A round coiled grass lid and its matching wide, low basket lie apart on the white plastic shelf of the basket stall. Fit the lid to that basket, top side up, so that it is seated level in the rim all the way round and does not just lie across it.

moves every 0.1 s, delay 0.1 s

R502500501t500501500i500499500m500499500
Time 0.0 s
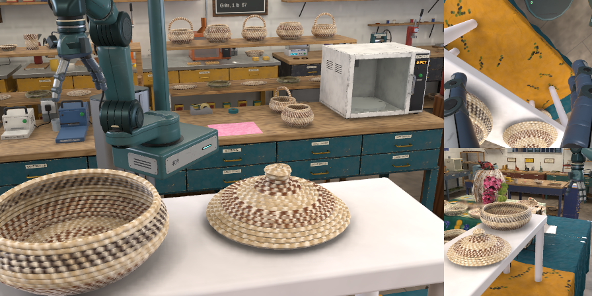C520 R420557505500600500557500582106t500437622i510562623m490562623e430529554

R508500498499500499500t500509500i500491500m500491500
R517501493498501498500t500509502i500496501m500496501
R527502488496503497500t500518504i500487503m500487503
R536503485494504496500t500502499i500497499m500497499
R543503483493504494500i500499499m500499499
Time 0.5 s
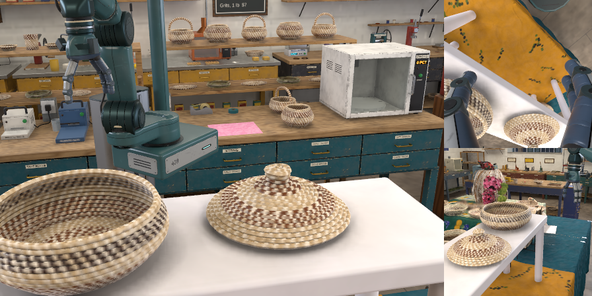C520 R430558500504600494560502580086t500451625i510551625m490551625e433529554

R547503482492505492500t500495497i500501498m500501498
R548504482491506491500t500503500i500497500m500497500
R548504483490506491500t500520502i500484502m500484502
R547504484489507490500t500506500i500497500m500497500
R547504484488507490500t500495499i500504499m500504499
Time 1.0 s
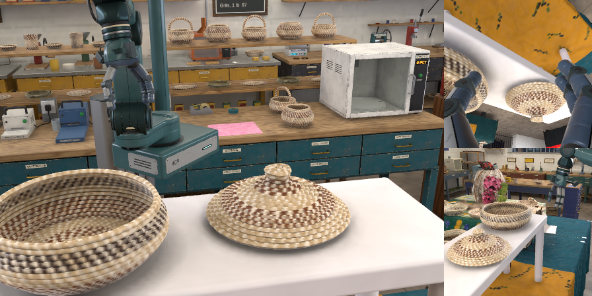C520 R456560489518596476569505572071t500458624i510544625m490544625e439529555

R547505484488507490500t500489498
R548505483488507489500
R548506483488507489500
R547506483488507490500
R547507482488507490500
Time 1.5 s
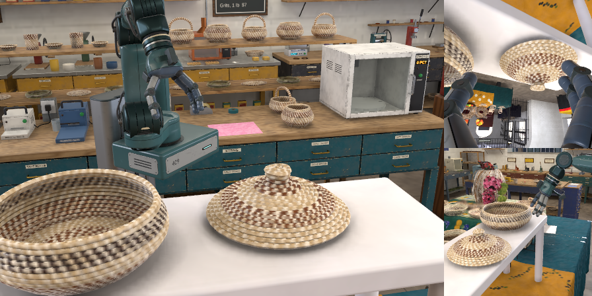C520 R481563479529584454579506561090t500448622i510552623m490552623e445529558

R546508482489507490500
R545508481489507490500
R545509479489506491500
R542510478490505492500
R539511477491505493500
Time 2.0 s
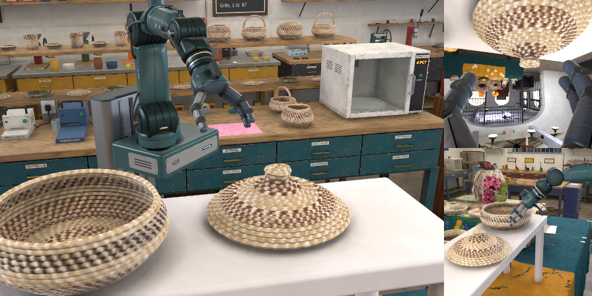C520 R506568467536568436586503550090t500448622i510552623m490552623e456529553

R532511477493504494500
R525510479494503495500
R516508482495502497500
R510507485497501498500
R505504490499501499500
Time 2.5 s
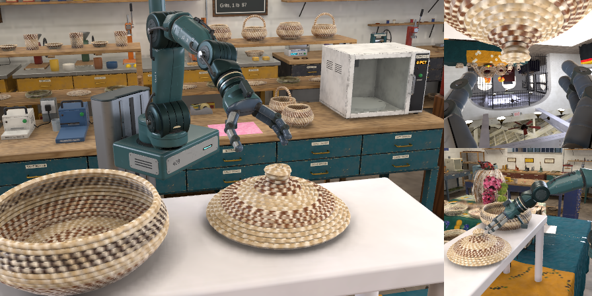C520 R519573456537559428589500546090t500448622i510552623m490552623e467529545

hold
hold
hold
hold
hold
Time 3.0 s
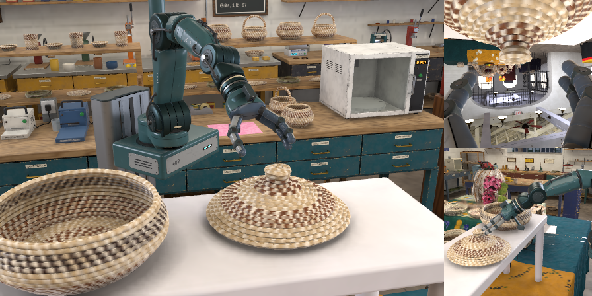C520 R519574455537559428589500545090t500448622i510552623m490552623e469529544

hold
R498499501
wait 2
R499500501t500501500
R501504495t500506500i500496500m500496500
R504508489
R506512485t500504500i500496500m500496500
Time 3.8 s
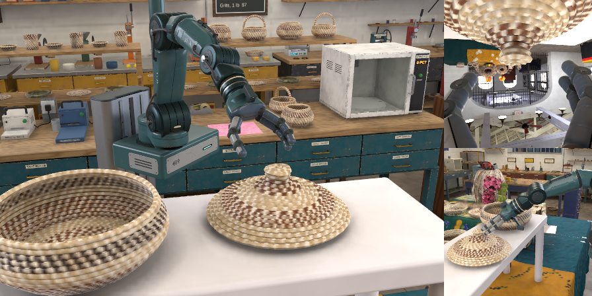C520 R520575453537559428589500545085t500451622i510550623m490550623e470530541

R506513485i500496500m500496500
R506512487t500501500i500496500m500496500
R505510489499500500500t500502500i500496500m500496500
R503508492t500502500i500496500m500496500
R501506495t500503500i500496500m500496500
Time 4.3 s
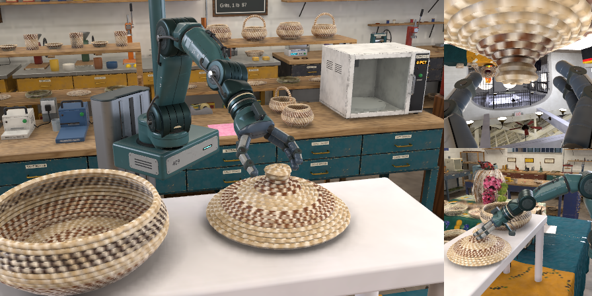C520 R523581445537559428589501545076t500454622i510544623m490544623e475533534

R500503498t500503500i500495500m500495500
Rt500503500i500495500m500495500
Rt500503500i500495500m500495500
Rt500503500i500495500m500495500
Rt500503500i500495500m500495500
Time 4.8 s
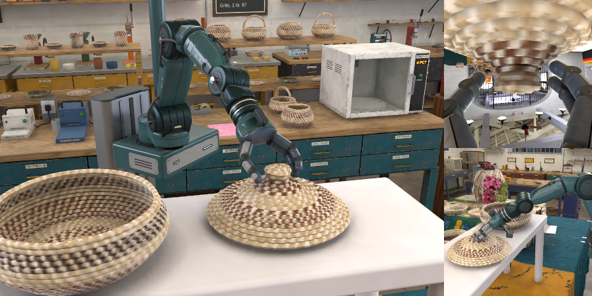C520 R524583444537558428589501545065t500458622i510538623m490538623e475533533

Rt500503500i500495500m500495500
Rt500504500i500495500m500495500
Rt500504500i500495500m500495500
Rt500504500i500495500m500495500
Rt500505500i500495500m500495500
